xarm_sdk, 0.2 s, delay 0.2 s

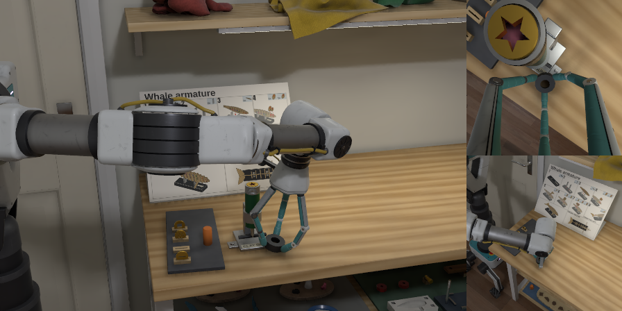R 617 -102 23, -16 14 -98, 97 18 -14, 38, tips 0 -23 199, 23 14 200, -22 14 199. Camera 388 -1119 639, 13 92 -37, 99 -14 -1
arm.set_servo_cartesian([617.2, -102.3, 22.6, -172.0, -9.6, 99.3])
arm.set_gripper_position(183)
arm.move_thumb(0.0, -23.2, 198.6)
arm.move_index(22.5, 13.6, 199.6)
arm.move_middle(-22.3, 13.8, 199.5)

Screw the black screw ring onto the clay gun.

arm.set_servo_cartesian([621.9, -106.6, 93.6, -174.9, -7.4, 106.7])
arm.set_gripper_position(112)
arm.move_thumb(0.0, -3.2, 192.6)
arm.move_index(-6.7, -3.5, 188.4)
arm.move_middle(5.5, -3.7, 188.4)
